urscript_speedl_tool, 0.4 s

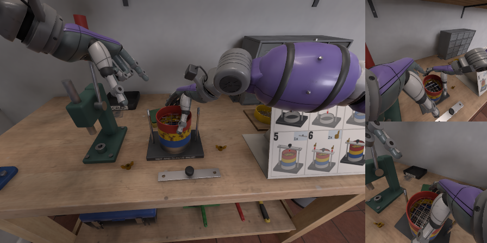R -31 257 356, -47 88 -13, -27 0 96, 96, tips 15 -26 115, 21 119 116, 4 120 117, -12 120 113. L -102 125 286, 55 84 -7, -15 1 -99, 72, tips 15 12 123, 15 -105 124, 6 -44 74, -10 -40 66. Base. Head -4 38. Camera 386, 0 61 79, 100 0 0

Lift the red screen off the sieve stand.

speedl(in_tool([0.000, 0.000, 0.000, 0.00, 0.00, 0.00]), a=5) # right
rq_move(0) # right
set_thumb([0.000, 0.000, 0.000]) # right
set_index([0.000, 0.000, 0.000]) # right
set_middle([0.000, 0.000, 0.000]) # right
set_ring([0.000, 0.000, 0.000]) # right
speedl(in_tool([0.003, -0.069, -0.026, 0.04, -0.14, -0.10]), a=5) # left
rq_move(64) # left
set_thumb([0.000, 0.000, 0.000]) # left
set_index([0.000, 0.000, 0.000]) # left
set_middle([0.000, 0.000, 0.000]) # left
set_ring([0.000, 0.000, 0.000]) # left
set_base([0.000, 0.000, 0.000])
set_head([0.00, 0.00])
